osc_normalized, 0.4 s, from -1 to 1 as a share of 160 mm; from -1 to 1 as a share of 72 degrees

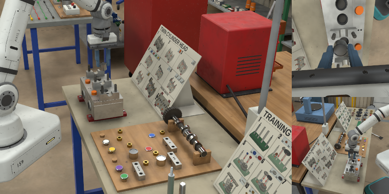R 158 491 187, 1 0 -100, -68 -73 0, 31. Base. Camera 1042 -884 871, -40 80 -46, 89 46 2

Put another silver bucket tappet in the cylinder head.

[-0.096, 0.033, -0.287, 0.000, 0.000, 0.000, 1.00, 0.000, 0.000, 0.000]
